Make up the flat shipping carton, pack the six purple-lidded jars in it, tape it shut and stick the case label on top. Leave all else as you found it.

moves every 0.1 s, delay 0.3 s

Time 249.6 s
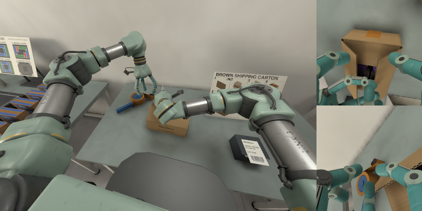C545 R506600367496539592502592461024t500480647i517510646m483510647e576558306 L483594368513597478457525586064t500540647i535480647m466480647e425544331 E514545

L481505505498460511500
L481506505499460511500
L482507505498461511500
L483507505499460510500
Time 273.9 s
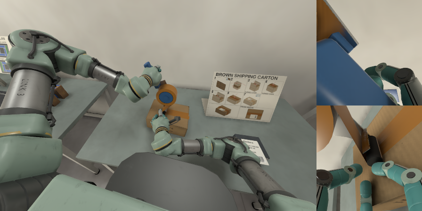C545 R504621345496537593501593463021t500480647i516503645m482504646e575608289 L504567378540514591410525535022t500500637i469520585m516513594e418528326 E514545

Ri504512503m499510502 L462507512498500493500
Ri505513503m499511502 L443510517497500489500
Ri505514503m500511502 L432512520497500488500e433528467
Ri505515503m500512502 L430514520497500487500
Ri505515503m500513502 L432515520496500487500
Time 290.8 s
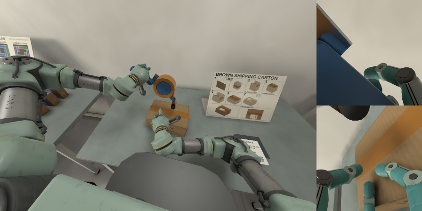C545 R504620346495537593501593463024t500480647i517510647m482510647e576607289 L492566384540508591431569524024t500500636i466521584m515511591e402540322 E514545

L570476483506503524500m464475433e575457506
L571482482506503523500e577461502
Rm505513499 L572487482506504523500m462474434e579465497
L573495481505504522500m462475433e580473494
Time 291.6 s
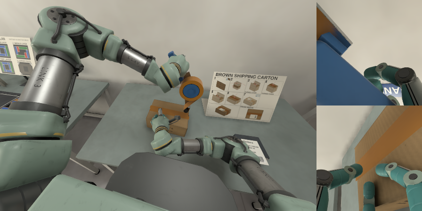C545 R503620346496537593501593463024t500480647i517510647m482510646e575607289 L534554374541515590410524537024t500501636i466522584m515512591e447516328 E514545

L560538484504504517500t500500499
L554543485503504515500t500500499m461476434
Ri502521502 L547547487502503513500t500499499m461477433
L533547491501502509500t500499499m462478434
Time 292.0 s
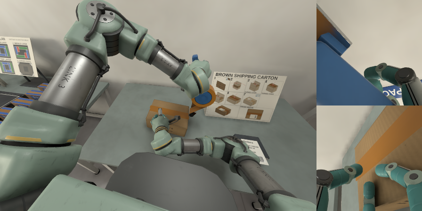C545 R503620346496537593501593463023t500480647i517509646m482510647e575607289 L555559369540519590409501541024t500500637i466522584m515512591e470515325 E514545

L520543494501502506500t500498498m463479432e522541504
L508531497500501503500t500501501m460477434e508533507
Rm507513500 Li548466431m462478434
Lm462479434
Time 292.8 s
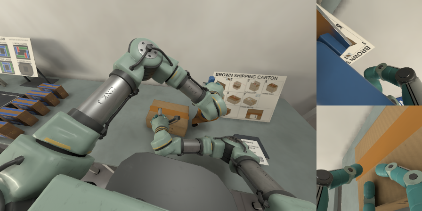C545 R503620346496537593501593463024t500480647i517510647m482510647e575607289 L573581364541521589412483544024t500500636i466521584m516511591e490532324 E514545

Ri503521501 L492499502m459479434
L486499504499501501500m461480435
Rm506513499 L482499506500501502500m461480434
L482499505500501503500m459479435
L486499504500501504500m459480434
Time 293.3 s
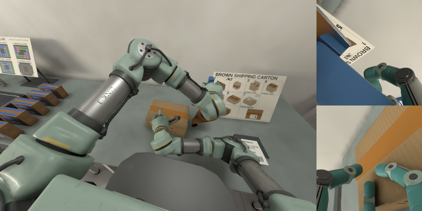C545 R503620346496536593501593464023t500480647i516510646m483510647e575607289 L572582365541521589412484544024t500500636i466521584m516511591e489533324 E514545

Ri503522502 L491499502501501505500m461480434
L495498501501501505500m461482432
L497498500501501505500m459480434
Rm505513499 Lm460481435
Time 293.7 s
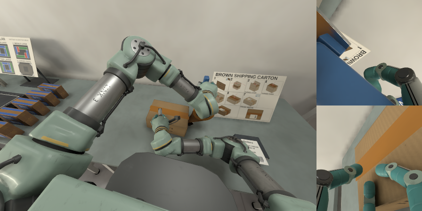C545 R503620346496536593501593464023t500480647i517510646m483510647e575607289 L567582366541521589413481545024t500500636i466521584m516511591e485531326 E514545

Ri504522501 L497498500t500500499m461481434
Lt500499499m459480435
Lt500499499i547466431m459481434
Lt500498498m460481435
Rm504514500 Lt500501501m461482432
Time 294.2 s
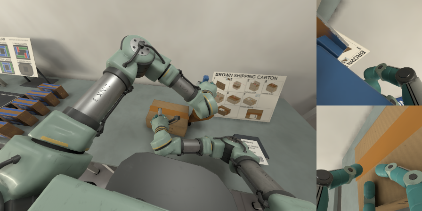C545 R503620346496536593501593464022t500480647i516510646m483510646e574608289 L566581366541521589413479545023t500500635i466521584m516510591e485531326 E514545

L498497500m459480435
Ri505522502 L496490497502502505500i547465432m460481435
Rm504514501 L495480494505502505500t500498498m461481434
L492472491506501504500t500500501m459480435e496477494
L490466490506501502500t500500501m473483433
L488466490506500501500t500501501m479485436
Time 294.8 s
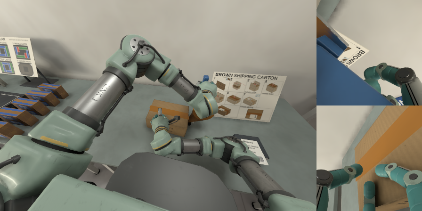C545 R503620346496536593501593464023t500480647i516510646m483510646e574608289 L566580366541520589413479544024t500500636i466521584m516510591e484531326 E514545

Rm504514500 L487466490505501499500m477483431
Ri506523502 L486470491504500496500m468477430
L485475493502501494500m466476431
L482485496501500493500m466476430
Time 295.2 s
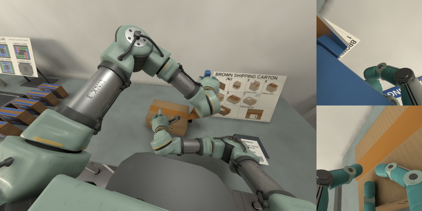C545 R503620346496536593501593464023t500480647i516510646m483510647e574607289 L564571363540514591412479542024t500500636i466522584m516511591e483526325 E514545

Rm503513500 L479493500500500493500m462474434
L476501503499500494500i547464432m464475434e477503509
L473505506499500495500t500500501m462474434e476503509
L471505508498500496500m463475434
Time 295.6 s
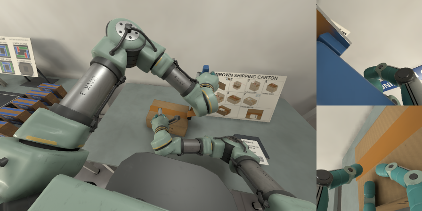C545 R503620346496536593501593464023t500480647i517510647m484510647e575607289 L560564361541508591411484542025t500500636i466522584m516512590e479523325 E514545

Ri505522502m502513500 L469504509498500496500m461474435
L466505510498500496500m463476435
L463504511498500494500m461475435e463505508
L458505513498500493500m462476435e457505508
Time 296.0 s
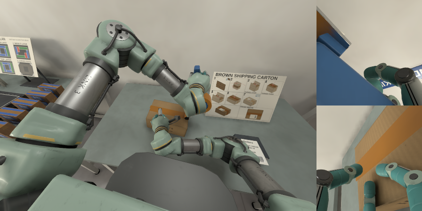C545 R503620346496536593501593464023t500480647i517510647m484510647e575607289 L551564363541507591410490542025t500500637i466522584m516512590e470523329 E514545

Rm501513500 L452505515498500493500t500500499m463477432e452505506
L447506517498500492500m461476434e445506505
L443506518498500492500m462477434
Rm501513501 L441507518498500492500i547465432m460476435e432517502
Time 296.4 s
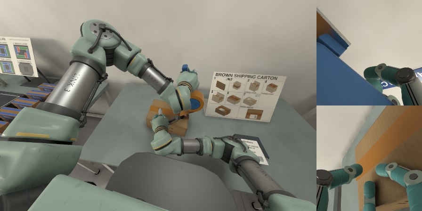C545 R503620346496536593501593464023t500480647i517510647m484510646e575607290 L541564366542506591409497542024t500500637i466522584m516512590e462524331 E514545

L438508519498500492500m462477435e427522498
Rm500513501 L436508519498500492500m460477435e423524493
Rm500513501 L433509520498500491500m462478435e419530487
Rm500513502 L431510521498500490500m460477435
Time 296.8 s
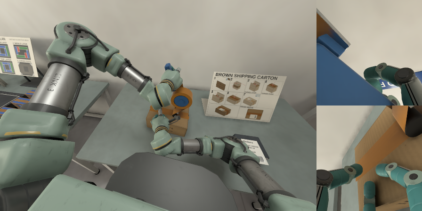C545 R503620346496536593501593464023t500480647i517510647m484510646e575608289 L524565372542505591409507542024t500500636i466522584m516511590e444525332 E514545

L429512521497500489500m461478435e419535475
L429513522497500488500m462479433e422536469
Rm499513501 L428515521497500487500m460478434e426533464
L429516521497500487500m461479435e434529461
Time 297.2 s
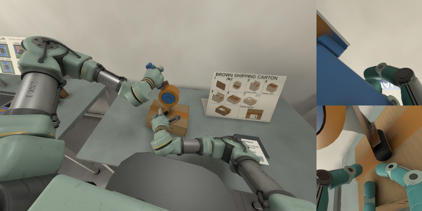C545 R504620346496536593501593464023t500480647i517510647m484510647e575607290 L502566379542503591411521541024t500500636i466522584m516511590e414534327 E514545

Ri505521501m499513501 L431517520497500488500m459478435e444523461
L436518519497500489500m461479435
L444517517498500490500t500501501m462480433
L460514512m460479434
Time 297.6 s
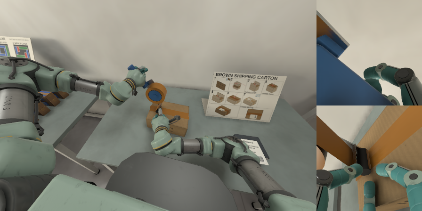C545 R504620346496536593502593464023t500480647i517510647m484510647e575607289 L483569385542501591415535539024t500500636i466522584m516511591e397542319 E514545

Rm498513502 L477509507500500498500m461480434
Lm459479435
Lm461480435
Lt500499499m462481433
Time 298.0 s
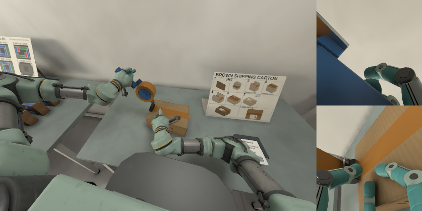C545 R504620346496536593501593464023t500480647i517510647m484510647e576607289 L467573390542498591420547538025t500501637i466522584m516511591e385548309 E514545

Rm498513501 Lm459479434
L499504501501500503500m461480434
L492507503500500500500m459479435
L485511505499500497500t500499499m461480435
L481514506498500496500t500499500m462481433
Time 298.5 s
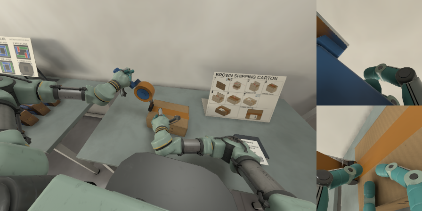C545 R504620346496536593501593464023t500480647i517510646m484510647e576607290 L466574390542498591421548538024t500500636i466522584m516511591e383549307 E514545

Ri505521502m497513501 L482517506499500497500t500501501m459480434
L487517504t500501500m461481434
Rm497513502 L492518502t500501500m459479435
L495518501501500502500m460481435
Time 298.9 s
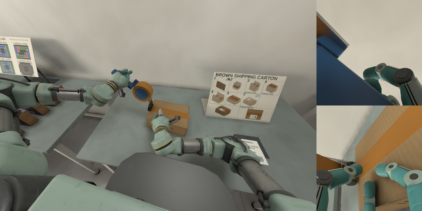C545 R504620346496536593501593464023t500480647i517510646m484510646e576607289 L462576391542498591424554536024t500499636i466522584m516511591e381551305 E514545

Rm496513502 L497519501m461482433e501506502
Rm496513502 L499517501501501504500m459480435e501504503
Lm460481435e502503503
Lm461482433
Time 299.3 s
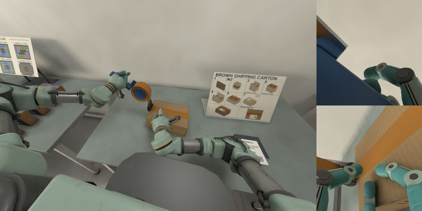C545 R504620347496536593501593464023t500480647i517510646m484510646e576607290 L458579392542497591427558535024t500500636i465521584m516510591e380553304 E514545

Ri506521503 L501510499i547465432m459480434
Lt500500501m461481435
Lm459480435
L502508499m459480434
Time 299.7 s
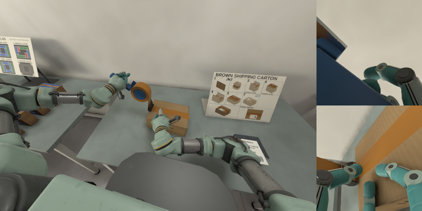C545 R504620347496536593501593464023t500480647i517510647m483510646e576607290 L458580393542497591429561535024t500500636i465521584m516510591e380554304 E514545

L506502498m461481435
Rm496513503 L509496497504500510500m459480435
L509491497m461481435
L507489498t500500499
Ri505521501m496513502 L502491500i546465432m459480435
L497494501m461480435
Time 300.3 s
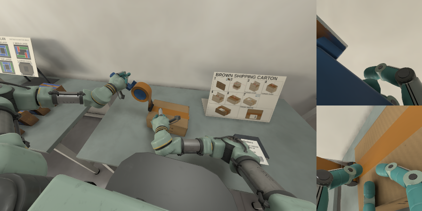C545 R504620346496536593501593464023t500480647i517510647m483510647e576607290 L459579392542498591428560535024t500500637i466521584m517510590e380553304 E514545

L495499502t500499499m460479435
Rm496513501 L495504502t500499500m461480436
Ri506521502 L497506501t500500501m462481433e500500500
Rm496513501 L499508500t500501500m460479435
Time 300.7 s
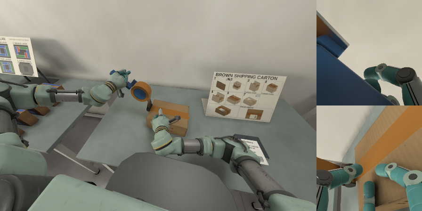C545 R504620346496537593501593463023t500480647i517510647m483510647e576607289 L459577392542498591425555536024t500500636i466522584m517511590e380552304 E514545

L501509499m461480435
L502509499m459479435
L501510500498500498500m461480435
L500509500m459479435
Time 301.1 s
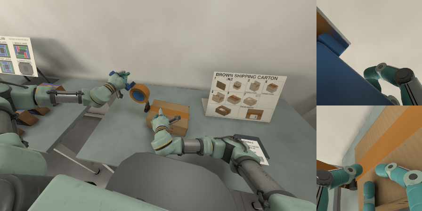C545 R504620346496537593501593463023t500480647i517510647m483510646e576607289 L458579392542497591423552537024t500500636i466522584m517511590e380552303 E514545

Ri507521502 L499506500m461480435
Lm459479436
Lt500500501m461480436
L501499500m461481433
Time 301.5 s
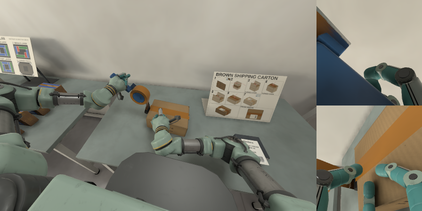C545 R504620346496537593501593463023t500480647i517510647m483510646e576607289 L458582392542497591424553537025t500500636i466522584m517511590e380553304 E514545

Lt500499500m459480435
Lt500500499m461481435
Rm496514503 L501499500499500498500t500500499m459479435
Ri507522502 L501499501497499496500t500500499m460480435
L501499502496499493500t500499499m459479435
Rm496514502 L500499503494499490500t500498498m460480435
L499500503493499488500t500501501m459479435
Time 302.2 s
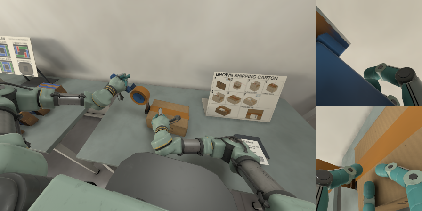C545 R504620346496537593501593463023t500480647i517510647m483510646e576607289 L458583392542497591424554537024t500500636i466522584m517511590e380554304 E514545

L497501503491498485500m460480436
L497501503490498483500m461481433
L497501503489497481500m459480435e499499500
L497501503489497480500m461481433
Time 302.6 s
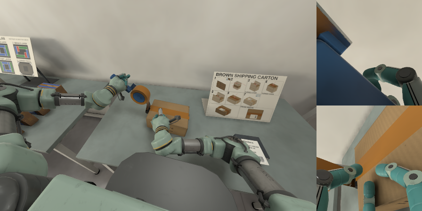C545 R504620346496537593502593463023t500480647i517510647m483510647e576607289 L457583393541497591428560534025t500499634i466522584m517511590e380555304 E514545

Rm496514501 L497500503489498480500m460480435
Ri507521501 L497501502490498480500t500498499m458479435
L497500501491499481500
L499500500492499482500
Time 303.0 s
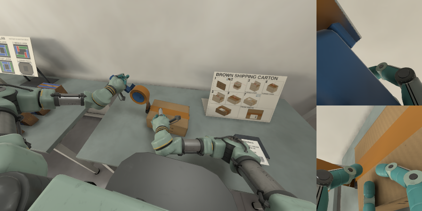C545 R504620346496537593502593463023t500480647i517510647m483510647e576607289 L455584395539499592438573527026t500501636i466522584m517511590e380555304 E514545

Rm495514502 L500500500492499482500m459480436
L501499500493499483500t500497499m458480435
Ri508522503 L502499499493499486500t500497499m469483433
Lt500497499i546465432m476483436
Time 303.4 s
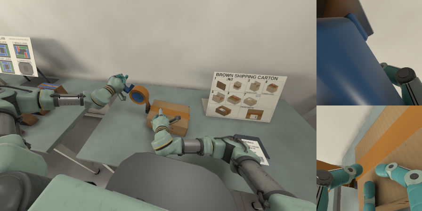C545 R504620346496537593502593463023t500480647i517510646m484510646e576607289 L453585395538500592447582522026t500501636i465522584m517511590e380556303 E514545

Rm494514503 Lt500497499m477483436
Lt500497499m479483437
Lt500496498m471478433
Lt500495498m470477430
